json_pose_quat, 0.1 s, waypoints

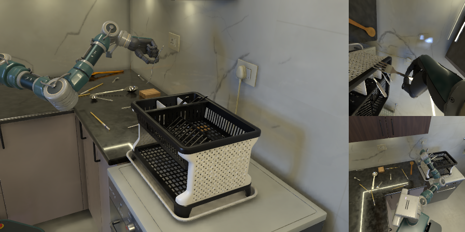R 252 -766 404, -31 -79 -52, 93 -36 1, 0, tips 18 35 107, 19 53 109, 6 44 64, -10 43 57, -22 42 52. Base. Camera -1009 -1185 761, 88 23 -41, 27 -96 4
{"arm": {"position": [0.252, -0.766, 0.404], "rotation": [0.278, 0.722, 0.491, -0.401], "gripper": 0.000, "thumb": [0.018, 0.035, 0.107], "index": [0.019, 0.053, 0.109], "middle": [0.006, 0.044, 0.064], "ring": [-0.010, 0.043, 0.057], "little": [-0.022, 0.042, 0.052]}, "base": [0.000, 0.000, 0.000]}

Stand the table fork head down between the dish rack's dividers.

{"arm": {"position": [0.213, -0.807, 0.432], "rotation": [0.273, 0.727, 0.429, -0.461], "gripper": 0.001, "thumb": [0.018, 0.041, 0.103], "index": [0.019, 0.051, 0.107], "ring": [-0.010, 0.042, 0.057], "little": [-0.021, 0.041, 0.052]}}
